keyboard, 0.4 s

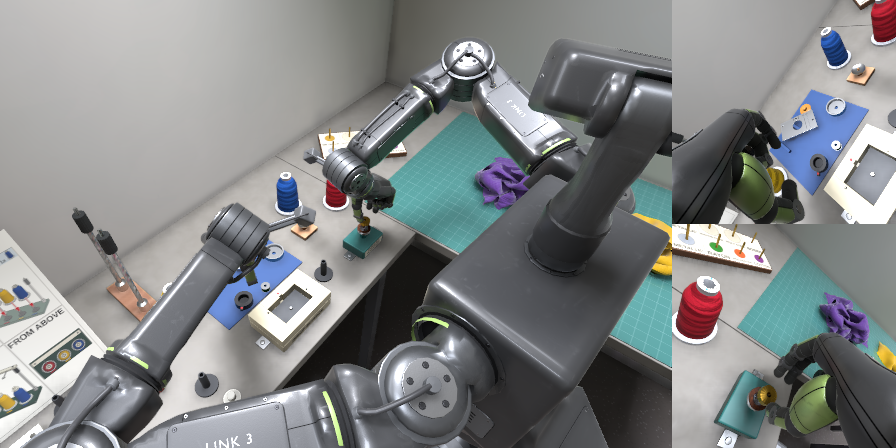R 83 670 674, 1 100 0, 64 -1 77, 30, tips 15 24 124, 24 69 126, 6 69 125, -10 41 66, -21 39 60. L -153 592 455, -1 100 0, 45 0 -89, 25, tips 17 -20 106, 17 -75 107, 6 -44 74, -10 -40 66, -21 -39 60. Base. Camera 782, 1 73 69, 100 -2 0

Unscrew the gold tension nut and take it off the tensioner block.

R> a1 f24 middle 0 1 0 L> x1
